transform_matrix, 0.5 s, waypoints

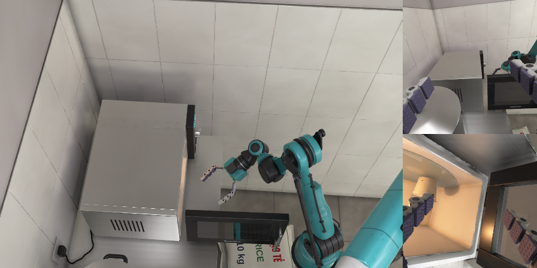R 433 -404 152, 69 51 -52, -60 80 0, 108. L 576 126 537, 6 -100 -7, -99 -7 12, 116. Camera 411 405 1968, 4 -51 -86, -100 -7 0
right matrix: -0.415 -0.596 0.687 0.433 -0.306 0.803 0.512 -0.404 -0.857 0.002 -0.515 0.152; gripper: 0.108
left matrix: 0.126 -0.990 0.059 0.576 -0.064 -0.067 -0.996 0.126 0.990 0.122 -0.072 0.537; gripper: 0.116

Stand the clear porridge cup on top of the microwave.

right matrix: -0.320 -0.418 0.850 0.610 -0.142 0.908 0.394 -0.417 -0.937 0.005 -0.350 0.101; gripper: 0.116
left matrix: 0.125 -0.990 0.057 0.577 -0.062 -0.066 -0.996 0.126 0.990 0.121 -0.070 0.537
